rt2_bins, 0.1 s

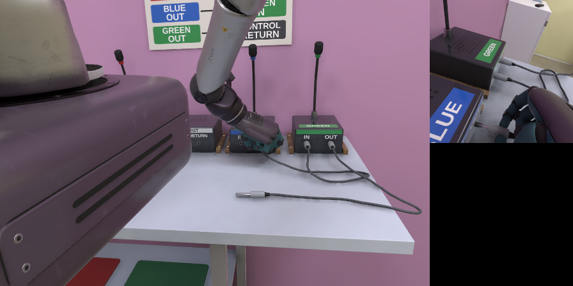R 683 -71 21, 40 2 -92, 7 -100 0, 2, tips 17 34 106, 18 57 108, 7 45 62, -10 43 55, -22 42 50. Base. Camera -139 -214 328, 90 30 -32, 30 -95 -5

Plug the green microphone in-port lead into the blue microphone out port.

0 131 129 128 128 128 128 254 128 128 128 128 128 128 128 128 128 128 128 128 128 128 128 128 128 128
